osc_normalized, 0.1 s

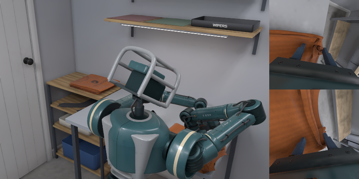R 318 -166 839, -1 -46 -89, 1 -89 46, 60. L 481 -161 840, 6 -46 -88, -2 -89 46, 59. Base. Camera -688 -550 1601, 72 58 -38, 63 -77 2

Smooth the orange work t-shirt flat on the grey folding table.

[-0.003, -0.034, 0.011, 0.000, 0.000, 0.000, -0.10, -0.001, -0.034, 0.010, 0.000, 0.000, 0.000, -0.08, 0.000, 0.000, 0.000]
